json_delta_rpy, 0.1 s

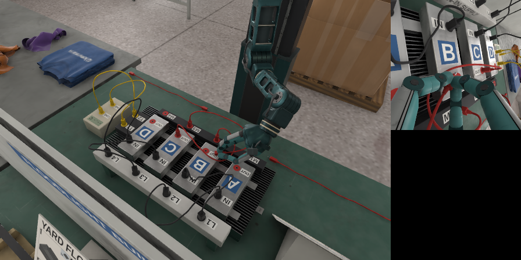R 454 92 151, 42 -70 -57, -59 -69 42, 2, tips 0 -14 152, -1 0 150, -12 7 152. Base. Camera 902 279 769, -57 -36 -74, -56 83 3

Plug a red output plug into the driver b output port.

{"arm": {"grip": 0.10}}
